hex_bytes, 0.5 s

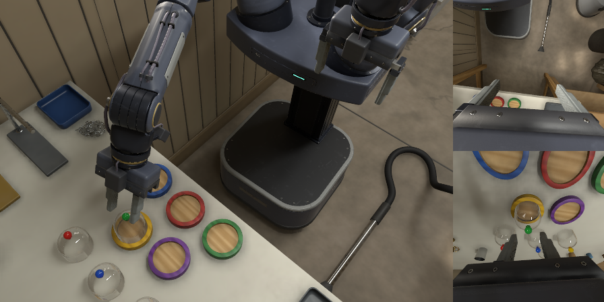R -199 694 337, -22 89 -40, 88 0 -48, 44. L 221 496 495, 0 100 0, 78 0 -62, 110. Camera 1594, 0 82 57, 100 0 0

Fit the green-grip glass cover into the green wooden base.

8648018B6800800800994800800800800800800000
